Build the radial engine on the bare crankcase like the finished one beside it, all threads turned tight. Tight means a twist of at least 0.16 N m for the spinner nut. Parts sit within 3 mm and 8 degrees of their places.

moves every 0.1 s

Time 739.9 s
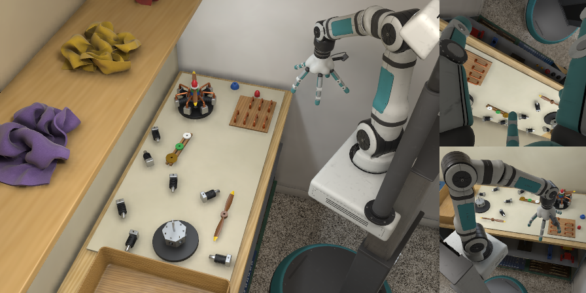C548 R597784588500600500436500423158t500410647i613463629m553573647r447573647l387463629e626668506

R501519500e500520500
R501520499e500520500
R501519500e500520499
R500518500e500520499
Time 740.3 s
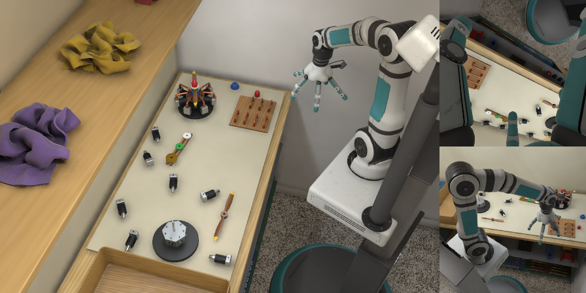C548 R597793588500600500436500423158t500410647i613463629m553573647r447573647l387463629e626677506

R500518500e500520499
R501520500e500520500
R501520500e500520500
R501520499e500520500
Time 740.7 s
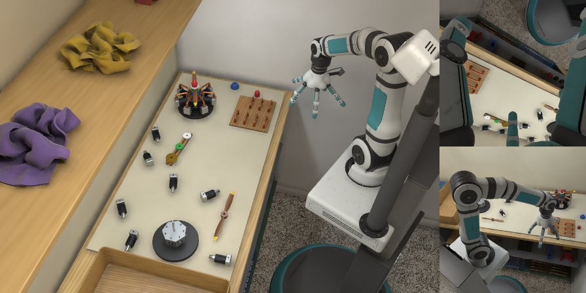C548 R597801588500600500436500423158t500410647i613463629m553573647r447573647l387463629e626685506

R501519499e500520499
R501517500e501520498
R501512500e501519496
R500505500e501511497
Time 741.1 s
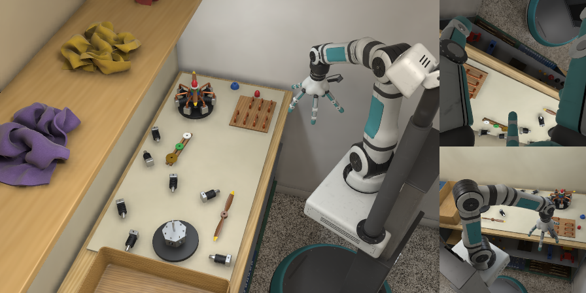C548 R597809588500600500436500423158t500410647i613463629m553573647r447573647l387463629e626694505

hold
R501500500
hold
hold
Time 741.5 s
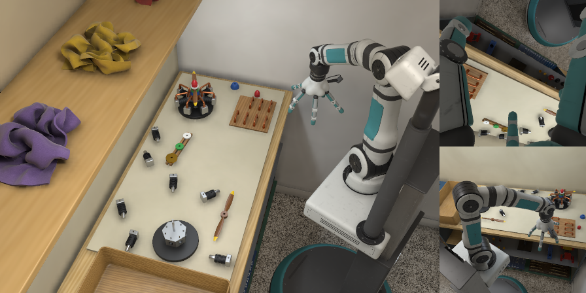C548 R597809588500600500436500423158t500410647i613463629m553573647r447573647l387463629e626695505

R495500495500503500500t500501500
R488500488500508500500t500504500m498497500r502497500
R476499478500515500500t500508500m496494500r504494500
R466499469500522500500t500510500m494492500r506492500
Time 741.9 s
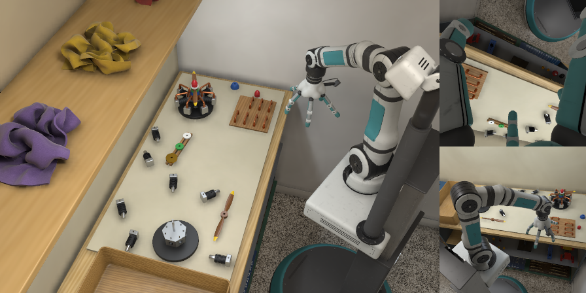C548 R591809583500600500427500432156t500414647i613463629m551570647r449570647l387463629e627695502

R459500462500526500500t500510500m494491500r506491500
R455500459500528501500t500508500m494491500r506491500
R454500458500530501500t500506500m494491500r506491500
R454500458499530501500t500505500m493491500r507491500
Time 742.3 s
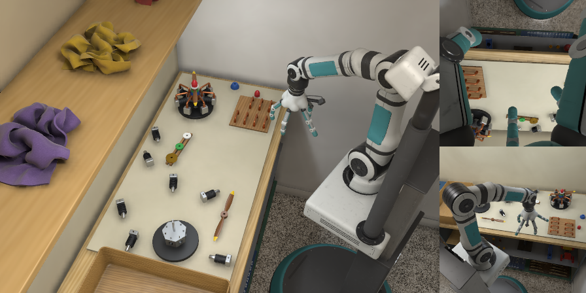C548 R574809567501600501408501462133t500425647i613463629m544560647r456560647l387463629e628694498

R454500459499529501500t500505500m493491500r507491500
R453500459499529501500t500507500m493491500r507491500
R453500458499530501500t500508500m498497500r502497500
R454499458499530501500t500508500m497497500r503497500
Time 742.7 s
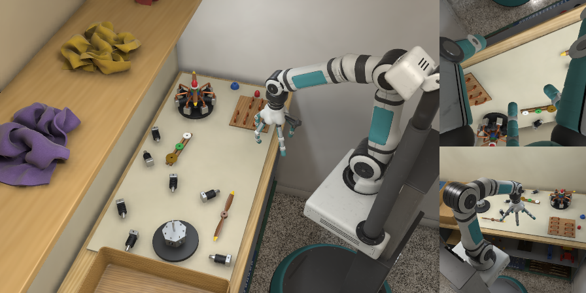C548 R552809547501600501401501511109t500434647i613463629m536549647r464549647l387463629e625694499

R454499458499530501500t500508500m498497500r502497500
R454500459499530501500t500499500
R453500459499529501500t500509499i498501502m492489498r508489498l502501502
R453499459500529501500t500499500i500501500m499499500r501499500l500501500
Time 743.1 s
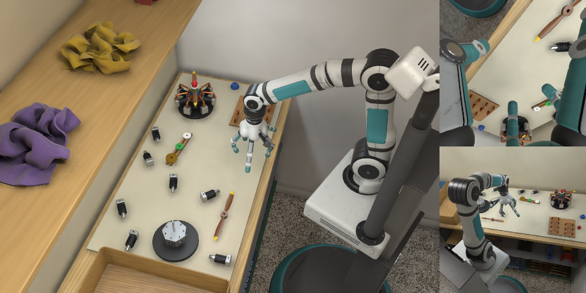C548 R531809528501600501415500553098t500439647i613463629m533545647r467545647l387463629e615696500

R453499459500530501500t500502500i500500499l500500499
R454500458499530501500t500501500i501499499l499499499
R454500459499529501500t500502500i501499499l499499499
R453499459499529501500
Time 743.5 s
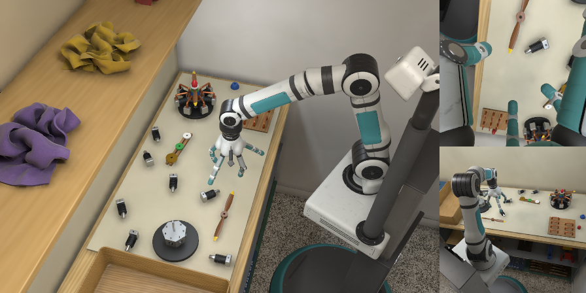C548 R511809510501600501447500585097t500443647i613463629m533545647r467545647l387463629e600699499

R454499459499530501500
R454499458500530501500
R454499458500530501500i502500498l498500498
R454501459499530501500
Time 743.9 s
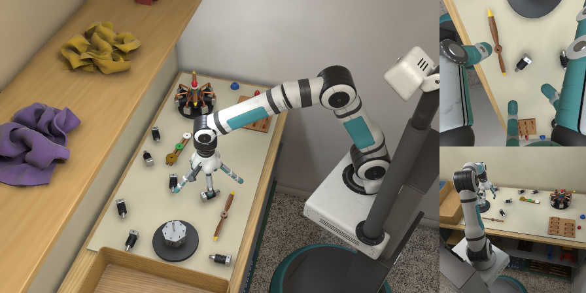C548 R491809491501600501489499599097t500443647i611464631m533546647r467546647l389464631e584707494

R454509459499529501500
R455518459500529501500i503499497l497499497
R458529462500528501500
R462536467500525501500
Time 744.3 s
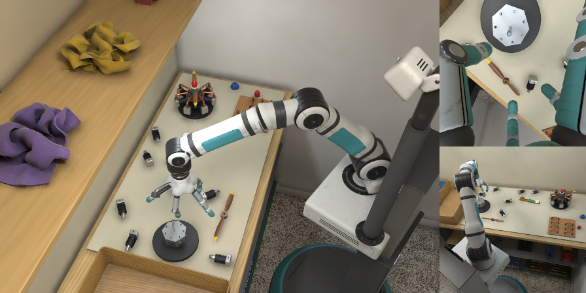C548 R471817473501600501532499595097t500443647i612464630m533546647r467546647l388464630e566721486

R473531476500518501500i502499498l498499498
R484520485499510502500
R494508494499505502500
Ri500500499
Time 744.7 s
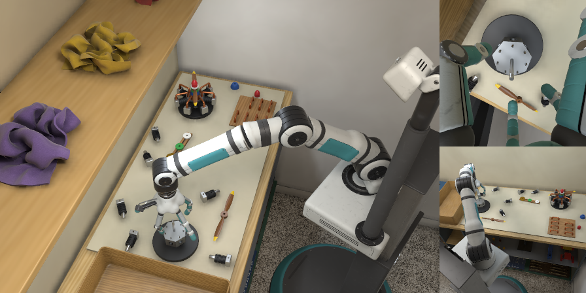C548 R462827466500600500549500587097t500443647i613463629m533546647r467546647l387463629e558732483

hold
hold
Ri503499497l501500500
Ri504499496
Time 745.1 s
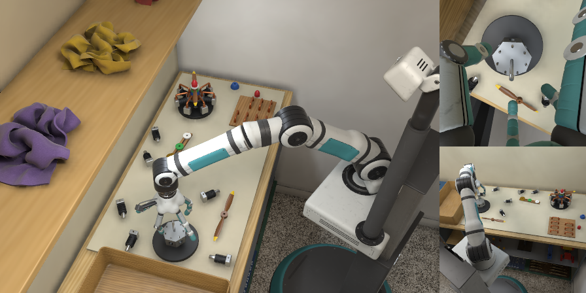C548 R462827466500600500549500587097t500443647i609464632m533546647r467546647l387463629e558732483

R502498501
R503497501l496499497
Rl496499496
hold
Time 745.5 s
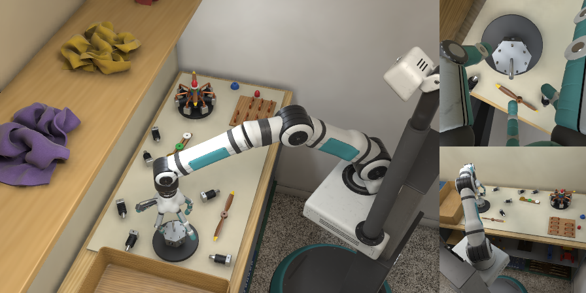C548 R462826466500600500549500587097t500443647i610464632m533546647r467546647l388464630e559731483

Rl499500499
hold
R503504500
R504513499
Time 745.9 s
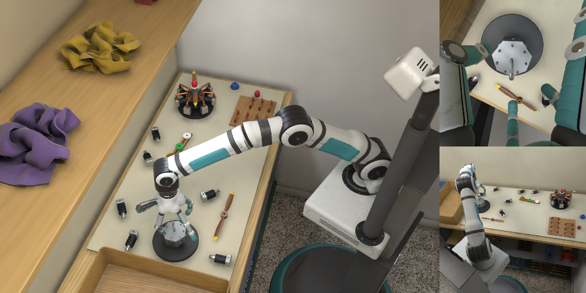C548 R463828466500600500549500587097t500443647i610464632m533546647r467546647l387463629e559732483

R504521499
R503525500
R502527500
R502526500
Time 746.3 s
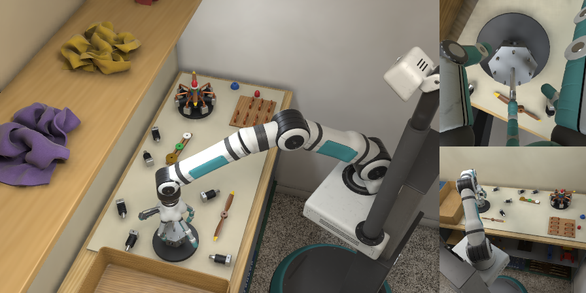C548 R463839466500600500549500587097t500443647i610464632m533546647r467546647l387463629e556735482

R501522500
R502518500
R501514500
R502510500
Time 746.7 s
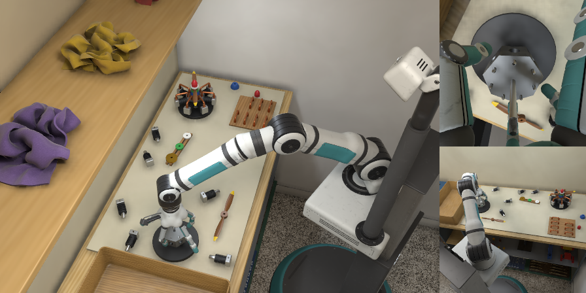C548 R463847466500600500549500587097t500443647i610464632m533546647r467546647l387463629e554739482

R501505500
hold
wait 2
Rt500503500i503499497m498497500r502497500
Rt500507500m496494500r504494500
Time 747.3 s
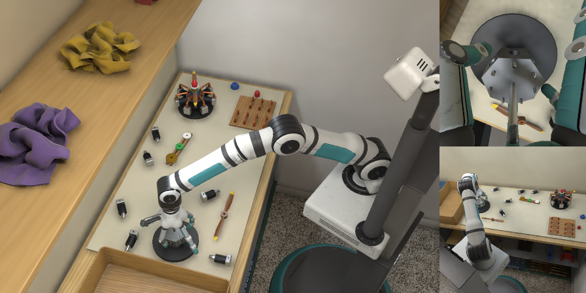C548 R463848466500600500549500587097t500443647i610464632m533546647r467546647l387463629e554739482

Rt500510500m494492500r506492500
Rt500511500m494491500r506491500
Rt500506499i502499498m497495499r504495499l502500501
R501499500t500514495i499500501m493490496r509487496l505502505
